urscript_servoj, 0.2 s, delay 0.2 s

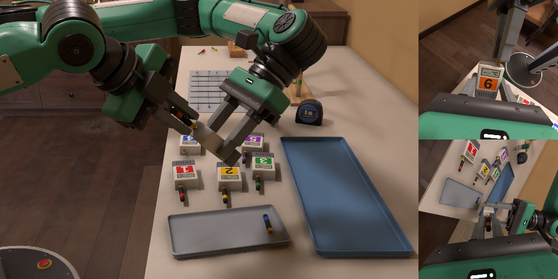R joints 91 -14 -71 57 -89 62 -124, 614 346 234, 8 71 -70, -25 70 67, 16. L joints 104 61 -101 73 141 -89 96, 632 390 192, -9 -70 -70, -99 11 1, 49. Torso joints 511. Camera 1109 35 506, -72 52 -46, 58 81 0
servoj([1.5876, -0.2506, -1.2383, 0.9931, -1.5503, 1.0818, -2.1659]) # right
rq_move(218) # right
servoj([1.8151, 1.0559, -1.7604, 1.2670, 2.4598, -1.5511, 1.6753]) # left
rq_move(141) # left
set_torso([0.511])

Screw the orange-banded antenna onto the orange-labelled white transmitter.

servoj([1.5888, -0.2532, -1.2376, 0.9876, -1.5479, 1.0893, -2.6638]) # right
rq_move(255) # right
rq_move(164) # left
